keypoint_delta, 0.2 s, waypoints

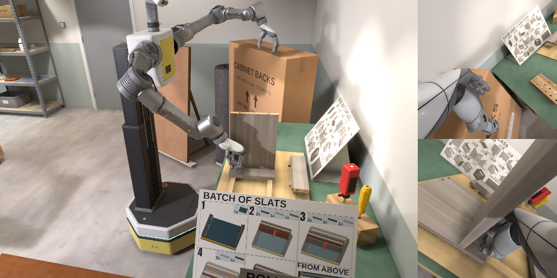R 97 710 1120, 0 100 0, 98 0 -18, 0, tips 17 39 134, 17 61 135, 7 48 70, -11 46 61. L 339 341 1856, -17 99 4, -91 -17 38, 68, tips 12 -9 134, 25 -93 136, 7 -93 135, -11 -93 132. Base. Camera 1509, -1 45 89, 100 3 0

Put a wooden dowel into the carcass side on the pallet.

R500500500495500501504500499t500498500i499502500m500500501r500500500 L500500500504500498495499502t500500500i500500500m500500500r500500500 B500500500
